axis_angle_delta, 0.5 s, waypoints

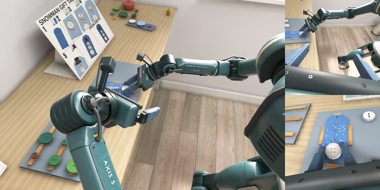R 565 -307 29, 77 20 -60, 25 -97 0, 39. L 444 21 296, -28 -78 -56, -94 35 -1, 110. Base. Camera 340 415 707, 15 -71 -69, -97 -23 3

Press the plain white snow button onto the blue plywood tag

right position: 0.0 0.0 0.1; rotation: -0.07 1.00 0.00 0.5; gripper: 2.8
left position: 0.1 0.0 -0.1; rotation: 0.33 0.94 0.04 0.1
base: 0.0 0.0 0.0
